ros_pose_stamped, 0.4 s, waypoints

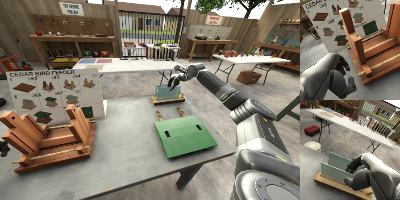R 598 -499 131, 16 26 -95, 95 -31 7, 13, tips 15 33 124, 24 61 125, 6 61 125, -10 40 66, -22 39 59. L 521 314 69, -8 -30 -95, -97 25 0, 8, tips 18 -30 106, 18 -63 108, 7 -43 74, -10 -40 66, -22 -39 59. Base. Head -30 31. Camera 122 -45 492, 68 -42 -59, -49 -87 5
right_pose: {position: {x: 0.5975, y: -0.4993, z: 0.1314}, orientation: {x: -0.797, y: -0.584, z: -0.142, w: 0.058}}
right_gripper: {position: 0.0135}
right_thumb: {thumb_x: 0.0151, thumb_y: 0.0328, thumb_z: 0.1245}
right_index: {index_x: 0.0242, index_y: 0.0614, index_z: 0.1253}
right_middle: {middle_x: 0.0062, middle_y: 0.0611, middle_z: 0.1254}
right_ring: {ring_x: -0.0100, ring_y: 0.0404, ring_z: 0.0661}
right_little: {little_x: -0.0217, little_y: 0.0392, little_z: 0.0592}
left_pose: {position: {x: 0.5213, y: 0.3142, z: 0.0688}, orientation: {x: 0.603, y: -0.782, z: 0.094, w: 0.124}}
left_gripper: {position: 0.0081}
left_thumb: {thumb_x: 0.0176, thumb_y: -0.0303, thumb_z: 0.1065}
left_index: {index_x: 0.0176, index_y: -0.0634, index_z: 0.1081}
left_middle: {middle_x: 0.0066, middle_y: -0.0434, middle_z: 0.0743}
left_ring: {ring_x: -0.0098, ring_y: -0.0399, ring_z: 0.0659}
left_little: {little_x: -0.0218, little_y: -0.0395, little_z: 0.0591}
base: {forward: 0.0000, left: 0.0000, turn_left: 0.000}
head: {pan: -0.519, tilt: 0.549}

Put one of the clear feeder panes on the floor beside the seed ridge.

right_pose: {position: {x: 0.5975, y: -0.4992, z: 0.1313}, orientation: {x: -0.797, y: -0.584, z: -0.142, w: 0.058}}
right_gripper: {position: 0.0004}
right_thumb: {thumb_x: 0.0152, thumb_y: 0.0402, thumb_z: 0.1245}
right_index: {index_x: 0.0242, index_y: 0.0539, index_z: 0.1254}
right_middle: {middle_x: 0.0063, middle_y: 0.0534, middle_z: 0.1255}
right_ring: {ring_x: -0.0101, ring_y: 0.0405, ring_z: 0.0662}
right_little: {little_x: -0.0214, little_y: 0.0396, little_z: 0.0588}
left_pose: {position: {x: 0.5213, y: 0.3141, z: 0.0688}, orientation: {x: 0.603, y: -0.782, z: 0.094, w: 0.124}}
left_gripper: {position: 0.0083}
left_index: {index_x: 0.0173, index_y: -0.0633, index_z: 0.1081}
left_middle: {middle_x: 0.0065, middle_y: -0.0435, middle_z: 0.0745}
left_ring: {ring_x: -0.0098, ring_y: -0.0403, ring_z: 0.0660}
left_little: {little_x: -0.0216, little_y: -0.0395, little_z: 0.0592}
base: {forward: 0.0002, left: 0.0002, turn_left: 0.000}
